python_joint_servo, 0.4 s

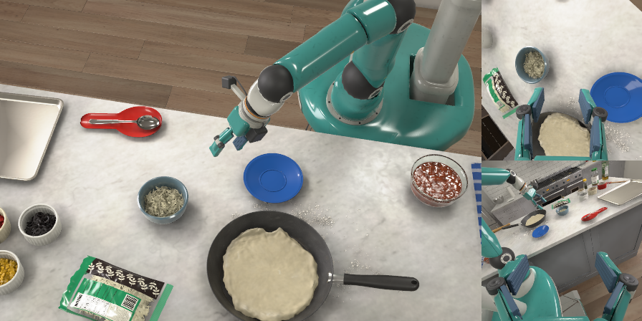R joints 8 -12 124 56 72 88, 345 -103 295, 20 93 -31, 91 -29 -28, 96. L joints 44 -7 101 2 54 82, 355 515 184, 40 5 -91, -68 -65 -33, 54. Torso joints 534. Camera 214 1293 1249, 8 -57 -82, -98 -17 2
right.servo_j([0.142, -0.216, 2.165, 0.975, 1.257, 1.538])
right.gripper.move(0.096)
left.servo_j([0.774, -0.119, 1.757, 0.029, 0.935, 1.433])
left.gripper.move(0.054)
torso.move(0.534)

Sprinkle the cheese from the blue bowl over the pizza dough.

left.servo_j([0.696, 0.010, 1.686, -0.180, 0.903, 1.330])
left.gripper.move(0.036)
